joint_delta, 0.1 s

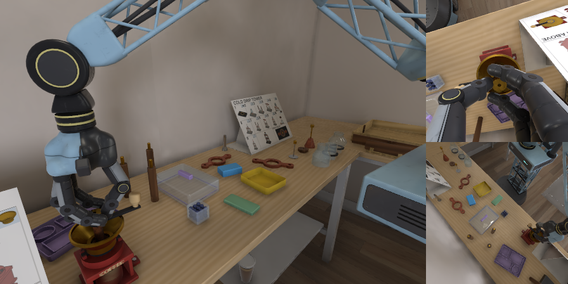R joints -42 48 30 80 -26 59 -6, 458 676 181, 1 0 -100, 12 99 0, 20, tips 0 -18 174, 30 -8 170, 0 25 179, -30 -8 170. Torso joints 470. Camera -1 687 467, 79 -51 -34, -54 -84 -1

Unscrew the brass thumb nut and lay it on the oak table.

R530520554490456519276485t500526487i500501500m500474491r500500500
